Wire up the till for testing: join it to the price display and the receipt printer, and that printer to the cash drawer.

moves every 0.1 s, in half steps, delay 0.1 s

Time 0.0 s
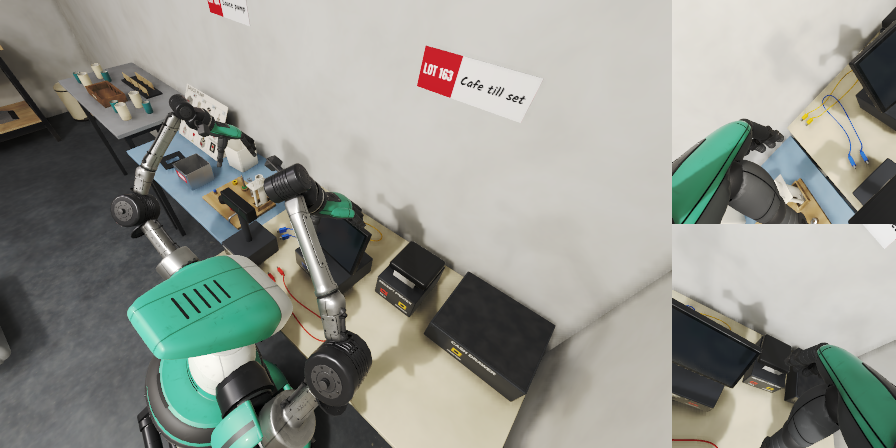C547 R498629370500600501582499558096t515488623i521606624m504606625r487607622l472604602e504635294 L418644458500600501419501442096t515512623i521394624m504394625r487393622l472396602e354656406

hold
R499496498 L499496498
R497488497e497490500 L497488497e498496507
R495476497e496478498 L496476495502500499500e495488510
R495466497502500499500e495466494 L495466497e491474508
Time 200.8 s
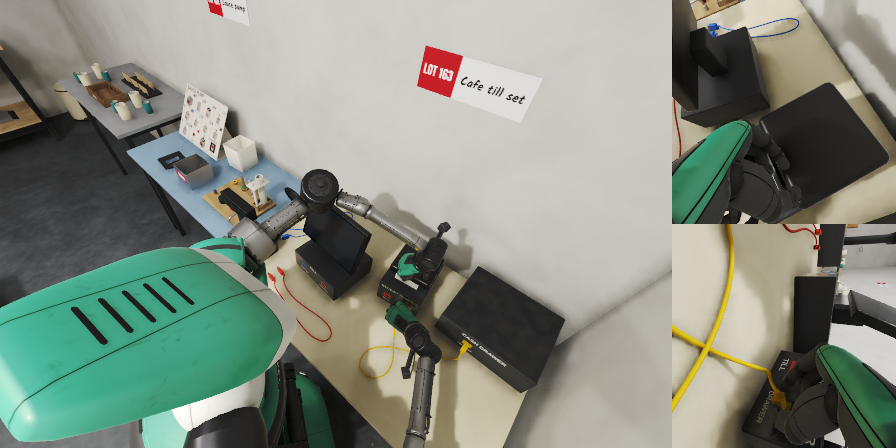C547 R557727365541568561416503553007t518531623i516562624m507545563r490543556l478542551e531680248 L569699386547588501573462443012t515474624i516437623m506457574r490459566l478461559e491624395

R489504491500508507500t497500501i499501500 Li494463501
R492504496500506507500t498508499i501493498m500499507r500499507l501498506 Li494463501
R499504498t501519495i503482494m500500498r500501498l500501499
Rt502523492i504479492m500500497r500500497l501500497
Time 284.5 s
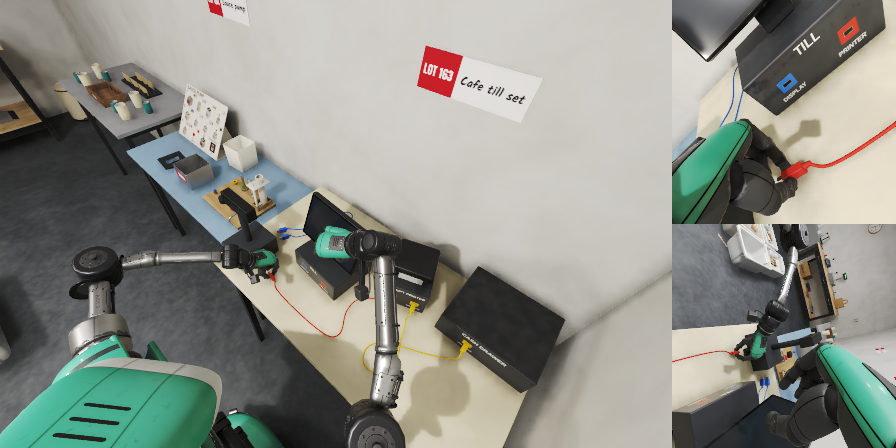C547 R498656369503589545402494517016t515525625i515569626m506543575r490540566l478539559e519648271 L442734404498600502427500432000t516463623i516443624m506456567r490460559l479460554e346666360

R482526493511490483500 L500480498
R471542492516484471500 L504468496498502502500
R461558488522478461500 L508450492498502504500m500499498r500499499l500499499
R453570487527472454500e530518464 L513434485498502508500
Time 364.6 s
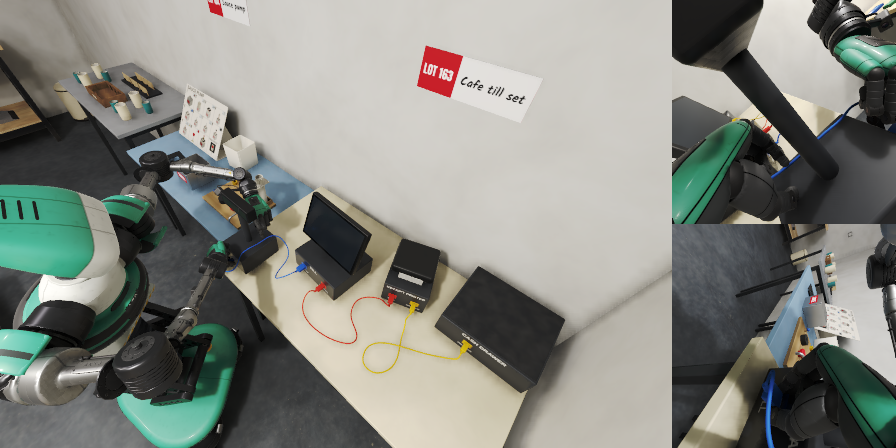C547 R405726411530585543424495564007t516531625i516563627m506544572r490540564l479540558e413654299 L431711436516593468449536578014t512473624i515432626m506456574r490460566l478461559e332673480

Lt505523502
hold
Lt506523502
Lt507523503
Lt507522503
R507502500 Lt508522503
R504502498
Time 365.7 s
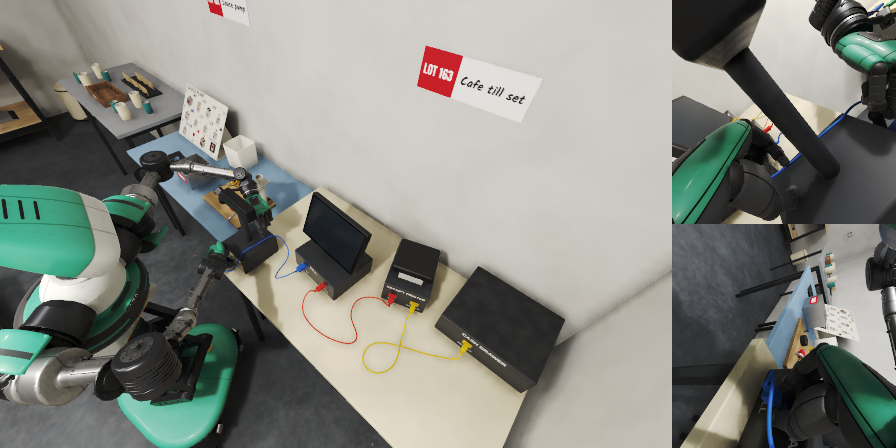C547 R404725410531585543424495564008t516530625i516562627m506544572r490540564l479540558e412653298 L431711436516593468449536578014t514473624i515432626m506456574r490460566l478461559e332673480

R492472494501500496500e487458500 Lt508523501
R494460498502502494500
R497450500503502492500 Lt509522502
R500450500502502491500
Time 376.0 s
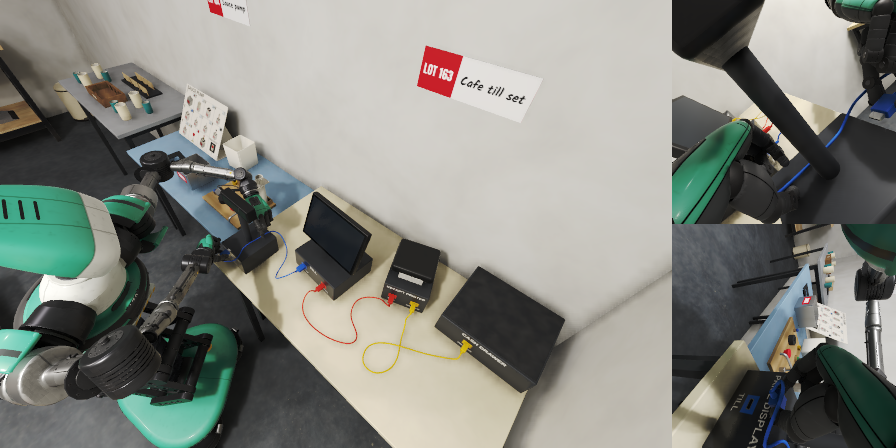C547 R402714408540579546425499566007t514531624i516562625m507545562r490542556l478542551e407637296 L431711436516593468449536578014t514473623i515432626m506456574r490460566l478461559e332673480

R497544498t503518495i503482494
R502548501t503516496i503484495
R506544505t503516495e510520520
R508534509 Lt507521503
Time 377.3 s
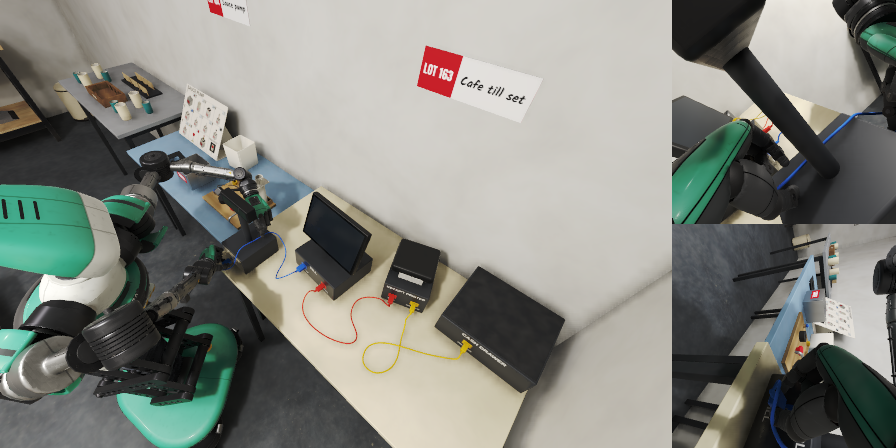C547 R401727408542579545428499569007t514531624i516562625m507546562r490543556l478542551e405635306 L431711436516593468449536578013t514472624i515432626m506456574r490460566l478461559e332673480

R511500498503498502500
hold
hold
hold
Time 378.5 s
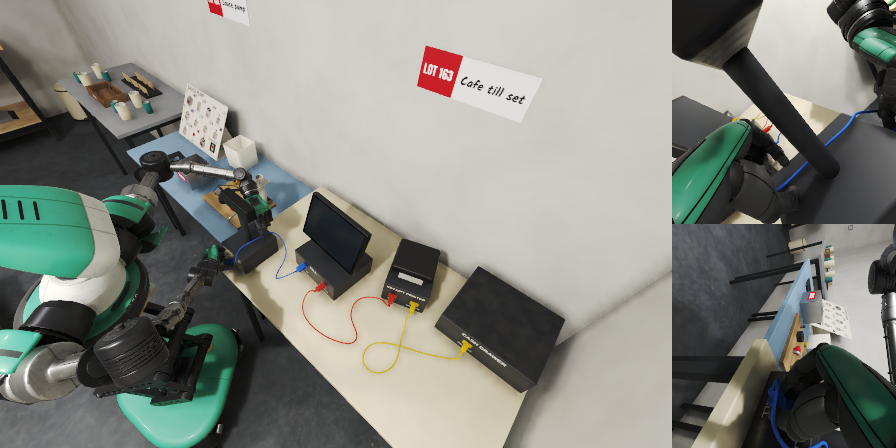C547 R403727409539579548426496568007t516532624i516562626m507545563r490543556l478542551e409642301 L431711436516593468449536578014t514473623i515432626m506456574r490460566l478461559e332673480

Rt503531487i502469485 Lt507520503
Rt505528488i497473487
Rt506527489i501474488
R508502506t506528489i503473488
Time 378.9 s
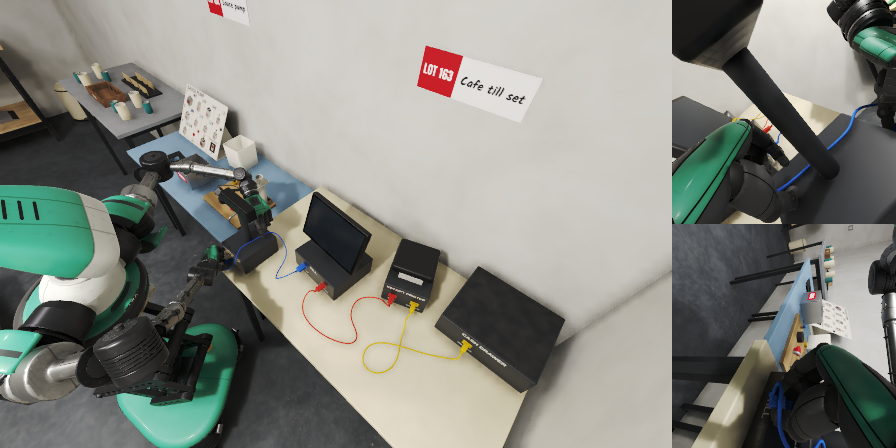C547 R402727408539579547426496568006t512531624i517560625m507546563r490543556l478542551e409642301 L431711436516593468449536578014t514473624i515432626m506456574r490460566l478461559e332673480

Rt505526491i503476490
Rt505524492i503477491
R508500506500502500500t504522493i503480493
R506502502t504520494i501482493
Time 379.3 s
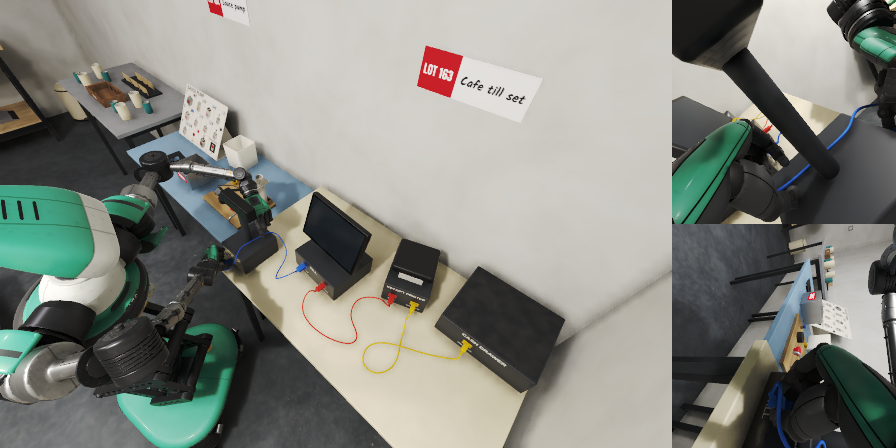C547 R403727409540579548426496568006t513531624i521560626m507546563r490543556l478542551e409642302 L431711436516593468449536578014t514473624i515432626m506456574r490460566l478461559e332673480

R501502498t504518495i497484494
R501500498t504516496i500486495
R500502497t503514496i501488496
Rt502510498i500492498
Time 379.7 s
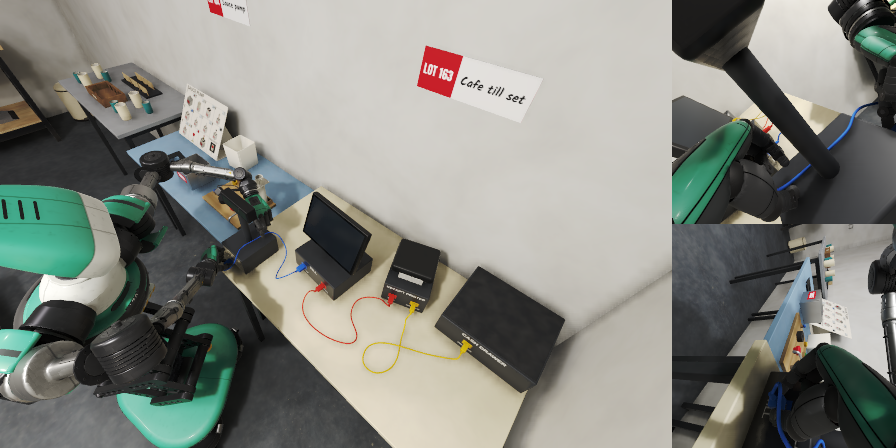C547 R402727408540579547427496568008t513530625i516561626m507546563r490543556l478542551e408641302 L431711436516593468449536578013t514473624i515432626m506456574r490460566l478461559e332673480

Rt503508498i501494498m500499502r500500502l501499501
Rm500499503r500499503l501499502
Rt502508498i501493498m500499504r500499503l501499503
Rr500499502
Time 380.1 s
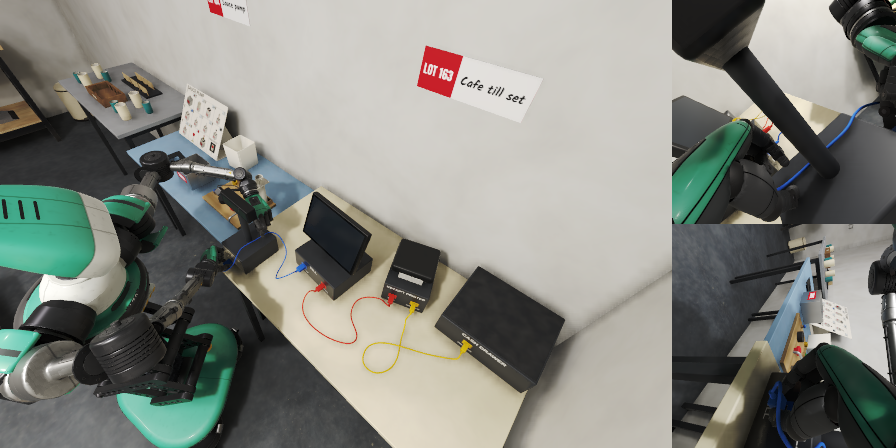C547 R402727408540579547427496568008t514530625i516562626m507544565r490542558l479541552e408640302 L431711436516593468449536578013t514472624i515432626m506456574r490460566l478461559e332673480

R503500502t501510498i501490498
R505500504t502511497m500500499r500500499l500500499
R506500505
Rt501509498i501491498r500501499
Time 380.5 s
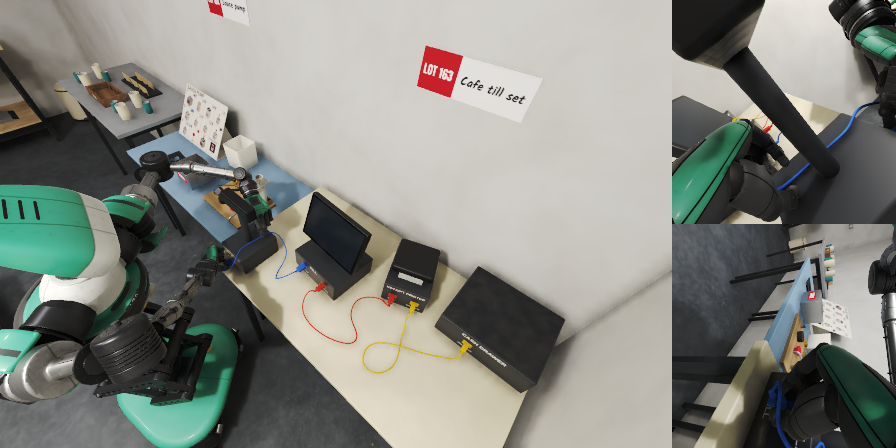C547 R402727408540579547427496568007t514531625i515562626m507544566r490542559l479541553e408640302 L431711436516593468449536578013t514472624i515432626m506456574r490460566l478461559e332673480

Rt501507499i501493498m499500500
Ri501492498m499500501r500500501l500500501 Lt507521502
Rt501508498m500500502
Rr500499502l501499502
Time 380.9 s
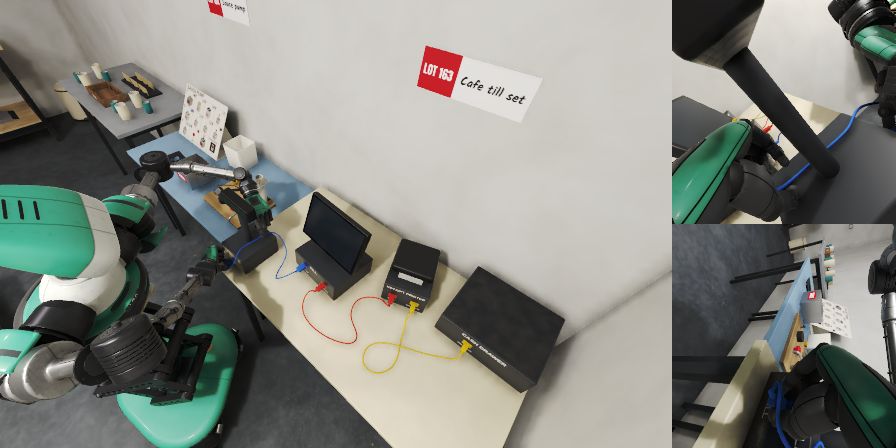C547 R402727408540579547427496568008t515530625i515562626m506544566r490542558l478541553e408641302 L431711436516593468449536578013t514473624i515432626m506456574r490460566l478461559e332673480

R505502504t501508498i501493498m500500502
R506502505t501507498i501494498r500499502l501499502
R506502505t501506499m500500502r500500502 Lt507521502
R508502506t500506499m500500502l500500502
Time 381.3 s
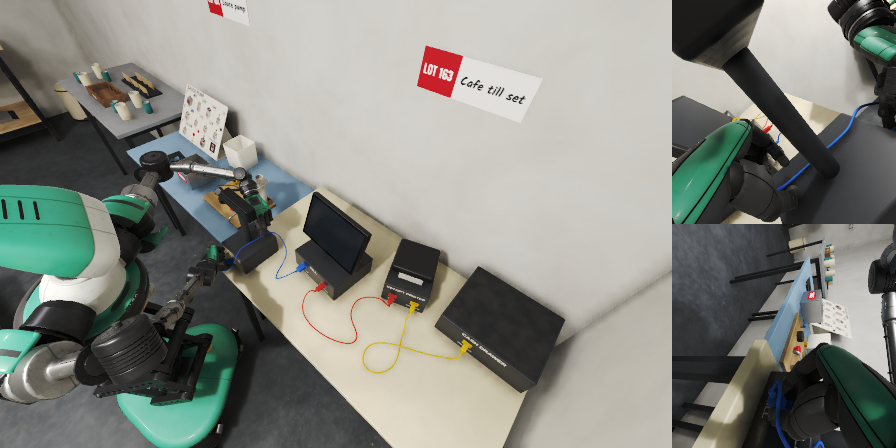C547 R403727408540579547427496568007t515530625i515562626m506544568r490541561l479540555e408641302 L431711436516593468449536578014t514473624i515432626m506456574r490460566l478461559e332673480

R508502506t500507499i501493499
Rt500509498i501492498 Lt507521502
Rt500508498i501492498m500500499r500500499l500500499
Ri501493498
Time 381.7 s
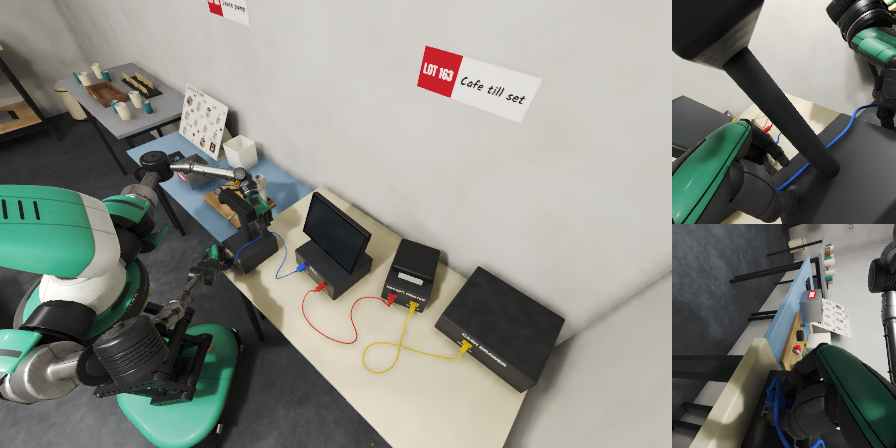C547 R403727409540579547427496568007t516530625i516562626m507544570r490541562l479540557e408642302 L431711436516593468449536578014t514473623i515432626m506456574r490460566l478461559e332673480

Rt500507498
Rt500506499i501494499m500500501r500500501l500500501
hold
Rm500500502
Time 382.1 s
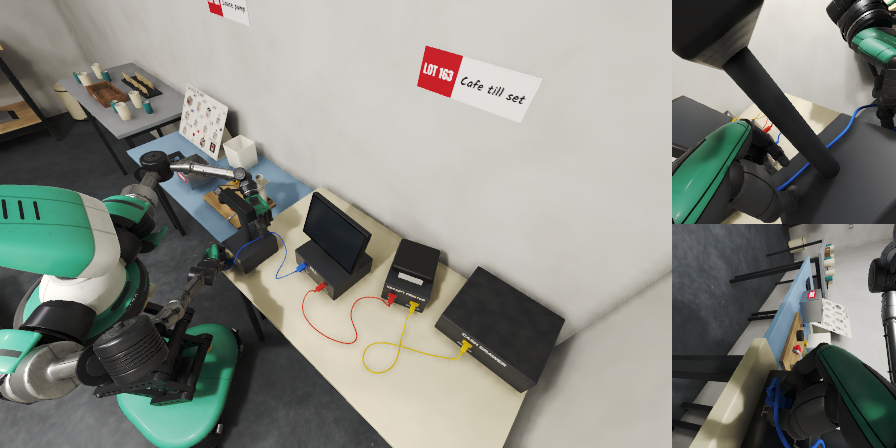C547 R403727409540579547427496568008t516530625i516562627m507544570r490541562l478540556e409642302 L431711436516593468449536578014t514473623i515432626m506456574r490460566l478461559e332673480

Rr500499501
Rl501500501
Rr500500501 Lt507521503
Rm500499501
hold
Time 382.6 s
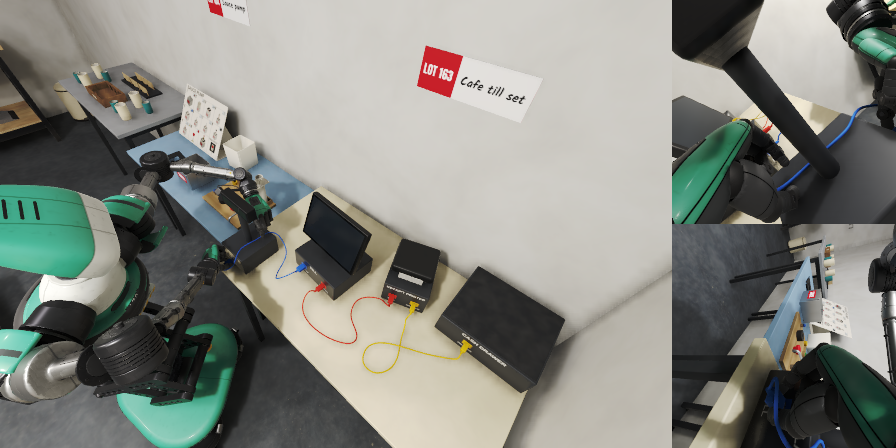C547 R403727409540579547427496568008t516530626i516562627m507544571r490541563l479540557e408642302 L431711436516593468449536578014t514473624i515432626m506456574r490460566l478461559e332673480

hold
hold
Rr500500501
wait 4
Lt506522502
hold
hold
hold
Lt506522501
hold
hold
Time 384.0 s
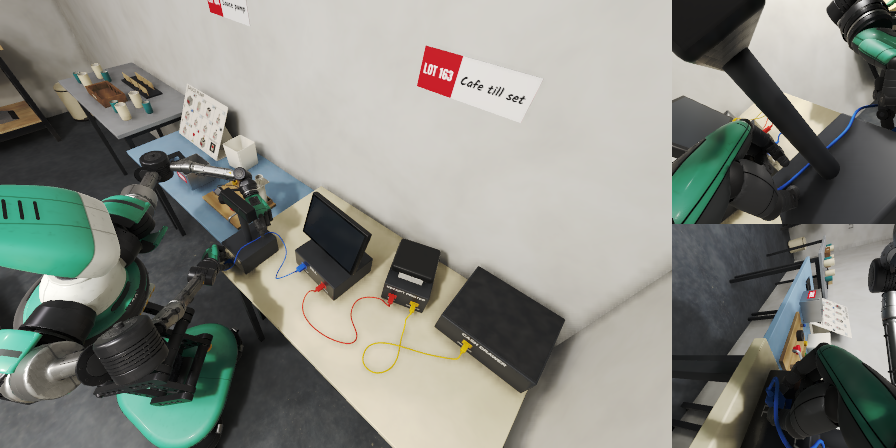C547 R403727409540579547427496568007t516530626i516562627m507543572r490541564l479540558e408642302 L431711436516593468449536578014t514473624i515432626m506456574r490460566l478461559e332673480

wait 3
Lt506521503
hold
hold
Lt507521503
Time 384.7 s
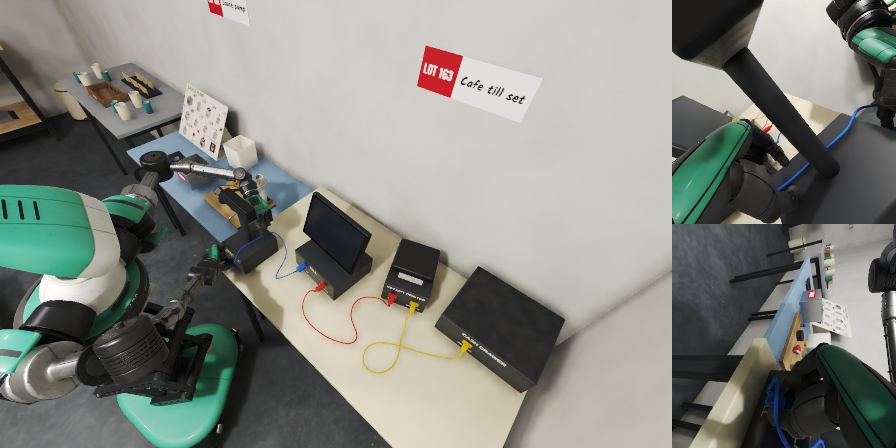C547 R403727409540579547427496568007t516530626i516562627m507543572r490541564l479540558e408642302 L431711436516593468449536578014t514473623i515432626m506456574r490460566l478461559e332673480

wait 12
Lt507521501
Lt506521501
hold
hold
hold
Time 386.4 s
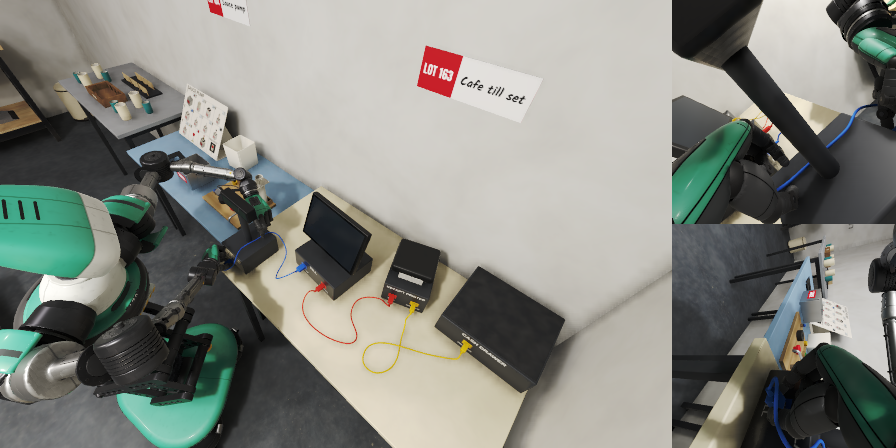C547 R403727409540579547427496568007t516530626i516562627m507543572r490541564l479540558e408642302 L431711436516593468449536578014t514473623i515432626m506456574r490460566l478461559e332673480

hold
Lt507520503
hold
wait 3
Lt507520503
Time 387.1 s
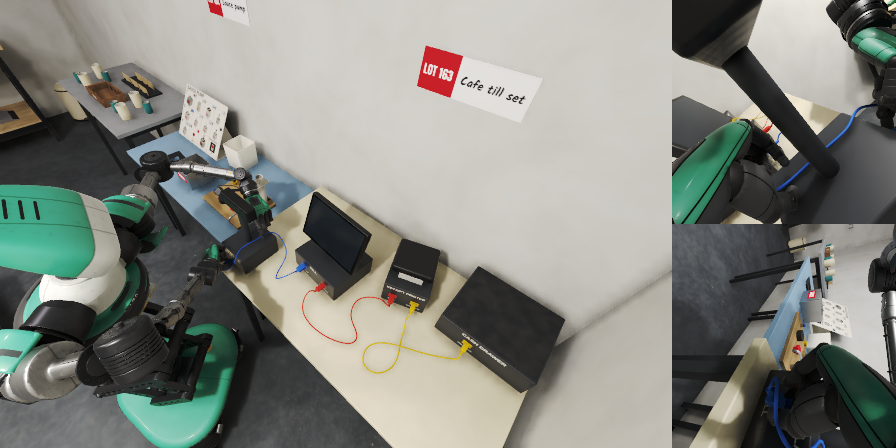C547 R403727409540579547427496568007t516530626i516562627m507543572r490541564l479540558e408642302 L431711436516593468449536578014t514473623i515432626m506456574r490460566l478461559e332673480

hold
hold
Lt507519503
hold
hold
Lt507518503
hold
hold
hold
hold
Lt508518503
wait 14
Lt507518503
hold
hold
hold
Lt507519503
hold
Lt507520502
hold
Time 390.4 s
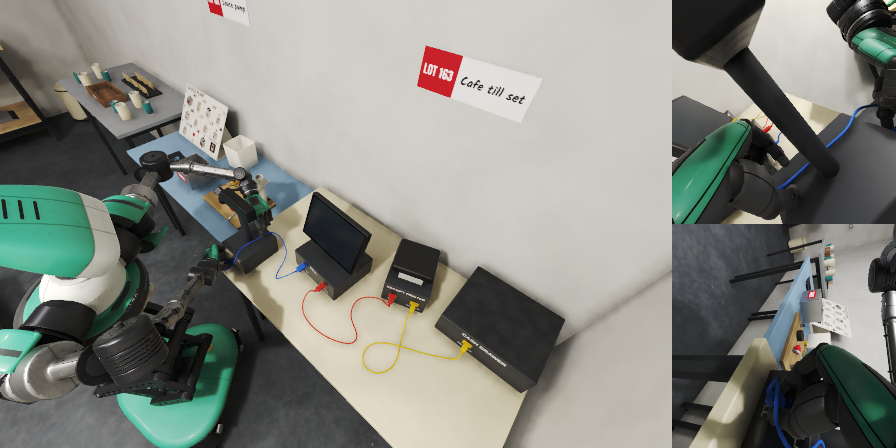C547 R403727409540579547427496568007t516530626i516562627m507543572r490541564l479540558e408642302 L431711436516593468449536578013t514472624i515432626m506456574r490460566l478461559e332673480

hold
Lt507520502
Lt507520502
Lt507521502
hold
